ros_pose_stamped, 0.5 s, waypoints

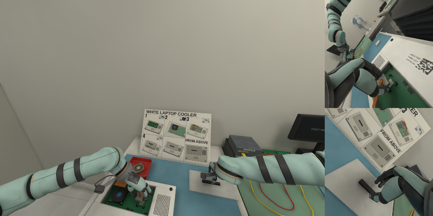R 560 -185 48, 1 0 -100, 99 -14 1, 24, tips 13 21 104, 18 58 105, 3 57 105. L 454 123 59, 8 -3 -100, 13 99 -2, 25, tips 12 -18 104, 18 -55 105, 4 -56 105. Base. Camera 168 8 541, 93 8 -35, 8 -100 -1
right_pose: {position: {x: 0.5603, y: -0.1846, z: 0.0485}, orientation: {x: 0.754, y: 0.657, z: 0.005, w: 0.005}}
right_gripper: {position: 0.0236}
right_thumb: {thumb_x: 0.0127, thumb_y: 0.0214, thumb_z: 0.1044}
right_index: {index_x: 0.0180, index_y: 0.0577, index_z: 0.1054}
right_middle: {middle_x: 0.0029, middle_y: 0.0575, middle_z: 0.1048}
left_pose: {position: {x: 0.4538, y: 0.1234, z: 0.0592}, orientation: {x: 0.065, y: 0.997, z: -0.013, w: 0.039}}
left_gripper: {position: 0.0245}
left_thumb: {thumb_x: 0.0124, thumb_y: -0.0180, thumb_z: 0.1045}
left_index: {index_x: 0.0177, index_y: -0.0546, index_z: 0.1055}
left_middle: {middle_x: 0.0039, middle_y: -0.0556, middle_z: 0.1049}
base: {forward: 0.0000, left: 0.0000, turn_left: 0.000}

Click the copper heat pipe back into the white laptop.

right_pose: {position: {x: 0.5605, y: -0.1849, z: 0.0482}, orientation: {x: 0.754, y: 0.657, z: 0.005, w: 0.005}}
right_gripper: {position: 0.0235}
right_thumb: {thumb_x: 0.0129, thumb_y: 0.0213, thumb_z: 0.1045}
right_index: {index_x: 0.0180, index_y: 0.0580, index_z: 0.1054}
right_middle: {middle_x: 0.0030, middle_y: 0.0581, middle_z: 0.1048}
left_pose: {position: {x: 0.4526, y: 0.1233, z: 0.0454}, orientation: {x: 0.066, y: 0.997, z: -0.011, w: 0.038}}
left_gripper: {position: 0.0098}
left_thumb: {thumb_x: 0.0146, thumb_y: -0.0414, thumb_z: 0.0974}
left_index: {index_x: 0.0169, index_y: -0.0391, index_z: 0.1003}
left_middle: {middle_x: 0.0041, middle_y: -0.0479, middle_z: 0.1020}
base: {forward: 0.0001, left: 0.0000, turn_left: 0.000}
